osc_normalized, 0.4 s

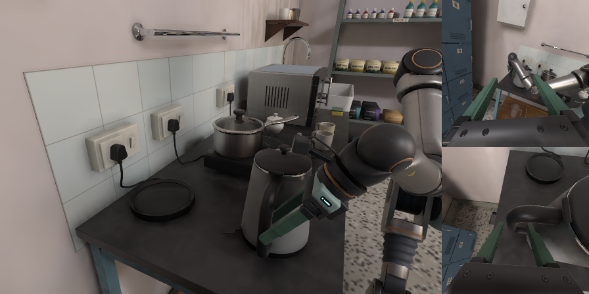R 516 -478 118, 6 -61 -79, -100 -5 -4, 52. L 376 63 343, 26 -96 -7, -91 -27 32, 80. Camera 887 -408 436, -83 -39 -40, -43 90 1

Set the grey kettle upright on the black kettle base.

[0.002, -0.017, -0.024, 0.000, 0.000, 0.000, -0.30, 0.000, 0.000, 0.000, 0.000, 0.000, 0.000, -1.00]
